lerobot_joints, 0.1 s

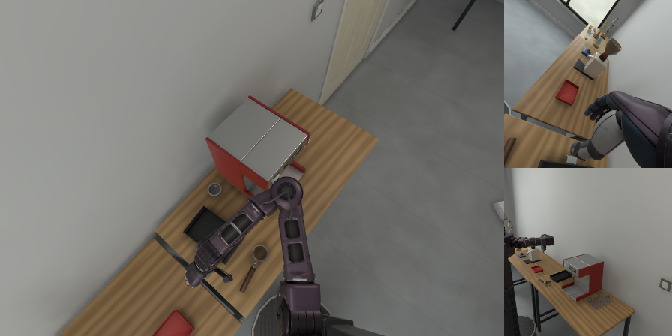R joints 12 99 -16 134 88 -53 9, 355 -276 1163, -10 -10 -99, 82 55 -15, 48, tips 13 9 104, 18 69 105, 3 70 105, -10 70 102, -23 72 91. Torso joints 832. Base. Camera 145 -204 2134, 5 -43 -90, -100 1 -6
{"j1.pos": 12.4, "j2.pos": 99.5, "j3.pos": -15.8, "j4.pos": 134.0, "j5.pos": 88.1, "j6.pos": -53.2, "j7.pos": 9.4, "grip.pos": 59, "thumb_x.pos": 12.9, "thumb_y.pos": 8.9, "thumb_z.pos": 104.1, "index_x.pos": 17.6, "index_y.pos": 69.1, "index_z.pos": 105.4, "middle_x.pos": 3.4, "middle_y.pos": 69.6, "middle_z.pos": 104.8, "ring_x.pos": -10.4, "ring_y.pos": 70.3, "ring_z.pos": 102.3, "little_x.pos": -23.2, "little_y.pos": 72.0, "little_z.pos": 91.4, "t1.pos": 832.4, "forward.pos": 0.0, "left.pos": 0.0, "turn_left.pos": 0.0}

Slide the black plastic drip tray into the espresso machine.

{"j1.pos": 9.8, "j2.pos": 98.3, "j3.pos": -24.8, "j4.pos": 135.2, "j5.pos": 80.4, "j6.pos": -46.9, "j7.pos": 6.4, "grip.pos": 60, "thumb_x.pos": 13.1, "thumb_y.pos": 8.6, "thumb_z.pos": 104.1, "index_x.pos": 17.6, "index_y.pos": 69.2, "index_z.pos": 105.4, "middle_x.pos": 3.4, "middle_y.pos": 69.8, "middle_z.pos": 104.8, "ring_x.pos": -10.5, "ring_y.pos": 70.1, "ring_z.pos": 102.3, "little_x.pos": -23.3, "little_y.pos": 72.3, "little_z.pos": 91.4, "t1.pos": 832.4, "forward.pos": -0.1, "left.pos": 0.0, "turn_left.pos": 0.0}
